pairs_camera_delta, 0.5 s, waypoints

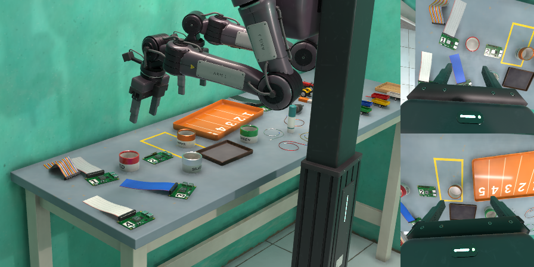R -25 -153 2164, -3 93 37, 57 -29 77, 110. L -159 -54 1869, -22 84 49, 59 -28 75, 72. Base. Camera 843, 4 -93 -37

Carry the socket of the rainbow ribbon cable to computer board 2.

R: position x=+0 y=+0 z=+0 rotation rx=+0.0 ry=+0.0 rz=+0.1 | L: position x=-45 y=+14 z=-1 rotation rx=+2.6 ry=-0.9 rz=+3.9 | base forward=+0 left=+0 turn_left=+0.0
